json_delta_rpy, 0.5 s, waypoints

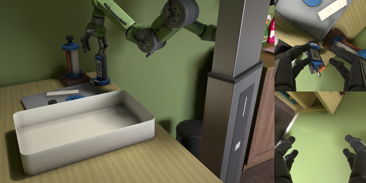R 487 -89 160, 62 18 -77, 72 27 64, 115, tips 18 -65 147, 18 65 147, -18 65 147, -18 -65 147. L 507 239 197, 26 7 -96, 89 37 27, 45, tips 19 31 146, 18 -30 147, -18 -30 146, -18 31 146. Base. Camera -529 1033 580, 62 -66 -42, -73 -68 0

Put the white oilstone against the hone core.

{"right": {"position": {"x": 2.9, "y": 82.1, "z": -40.2}, "rotation": {"roll": -21.9, "pitch": -17.3, "yaw": 38.2}, "thumb": {"thumb_x": 0.0, "thumb_y": -0.1, "thumb_z": 0.0}, "index": {"index_x": 0.0, "index_y": 0.1, "index_z": 0.4}, "middle": {"middle_x": 0.0, "middle_y": 0.1, "middle_z": 0.4}, "ring": {"ring_x": 0.0, "ring_y": -0.3, "ring_z": 0.5}}, "left": {"position": {"x": 7.7, "y": 47.4, "z": -42.4}, "rotation": {"roll": -8.6, "pitch": -2.8, "yaw": 44.3}, "thumb": {"thumb_x": 0.0, "thumb_y": 0.2, "thumb_z": 0.0}, "index": {"index_x": 0.0, "index_y": 0.2, "index_z": -0.1}, "middle": {"middle_x": 0.0, "middle_y": -0.2, "middle_z": -0.1}, "ring": {"ring_x": 0.0, "ring_y": 0.1, "ring_z": -0.1}}, "base": {"forward": -0.1, "left": 0.0, "turn_left": 0.0}}
